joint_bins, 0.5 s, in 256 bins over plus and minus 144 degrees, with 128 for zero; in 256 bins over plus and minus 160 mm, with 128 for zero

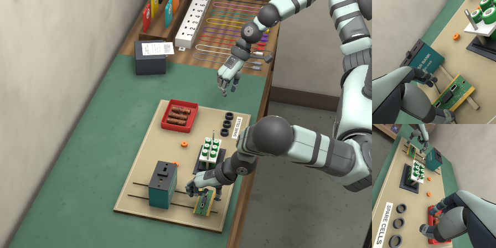R joints 148 48 26 118 22 -19 -75, 464 -197 998, -1 0 -100, 58 81 0, 13, tips 12 22 104, 13 57 106, 6 37 62, -8 34 55. L joints 132 27 30 130 37 31 -5, 461 174 905, 3 0 -100, -100 2 -3, 61, tips 13 -3 104, 20 -76 106, 5 -76 105, -8 -34 55. Torso joints 722. Base. Camera 265 1357 2236, 16 -73 -66, -97 -23 2

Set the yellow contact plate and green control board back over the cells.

128 128 128 128 128 128 128 38 128 128 128 128 128 128 128 128 128 128 128 128 128 128 128 128 128 128 128 183 128 127 128 128 131 128 128 128 128 128 128 128 128 128 128 128
